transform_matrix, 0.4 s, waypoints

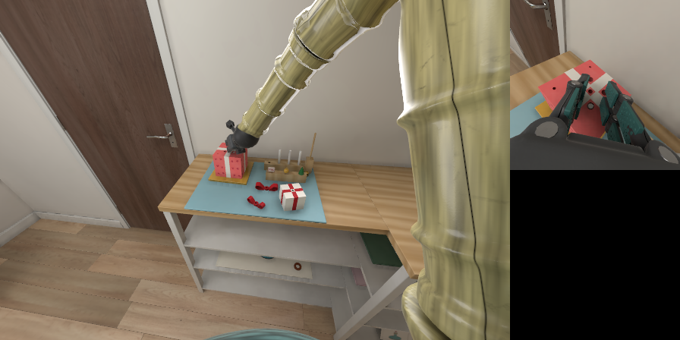R 857 -7 172, 80 21 -56, 26 -97 0, 30. Camera 137 -12 543, 81 -11 -58, -13 -99 0
matrix: 0.544 0.260 0.798 0.857 0.149 -0.966 0.213 -0.007 0.825 0.003 -0.564 0.172; gripper: 0.030

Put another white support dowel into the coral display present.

matrix: 0.545 0.251 0.800 0.857 0.145 -0.968 0.205 -0.111 0.826 0.004 -0.564 0.188
